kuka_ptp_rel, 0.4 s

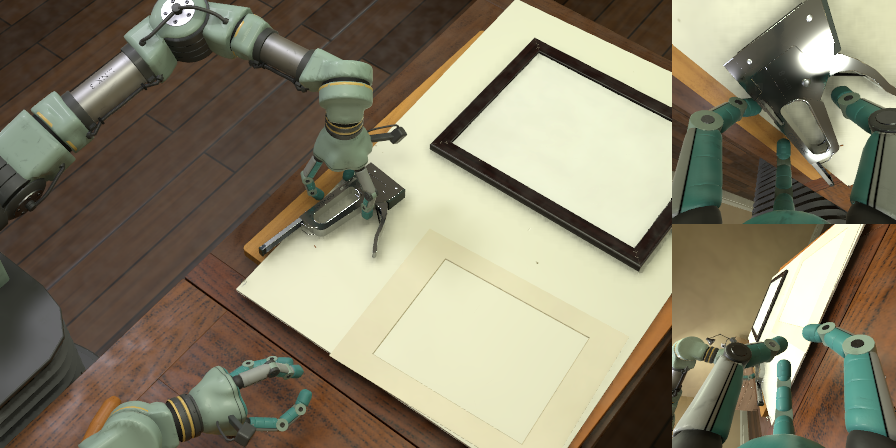R joints 86 5 -88 84 -142 19 40, 581 264 124, 37 91 -18, -7 -16 -98, 28, tips 0 -4 145, 27 15 146, -27 16 147. L joints -21 109 15 79 -101 105 -49, 389 606 44, 0 -7 -100, 99 -16 1, 74, tips 0 63 146, 31 -18 147, -31 -19 147. Torso joints 119. Camera 1055 -199 1394, -38 45 -81, 78 63 -1

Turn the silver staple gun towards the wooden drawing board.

L: PTP_REL {A1 3.49, A2 3.75, A3 -1.64, A4 -2.57, A5 1.16, A6 4.76, A7 -3.95}
L: GRIP(73.0)
L: SET_thumb({thumb_x 0.0, thumb_y -1.1, thumb_z -0.5})
